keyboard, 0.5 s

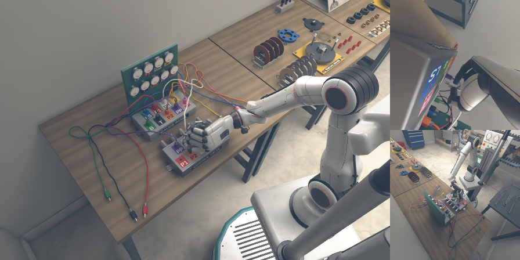R 1 963 657, -91 26 33, -33 5 -94, 2, tips 26 49 154, 27 80 157, 9 65 88, -15 61 79, -31 60 71. Base. Camera 1059, 4 82 57, 100 -5 0

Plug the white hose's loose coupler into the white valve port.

> f7 x2
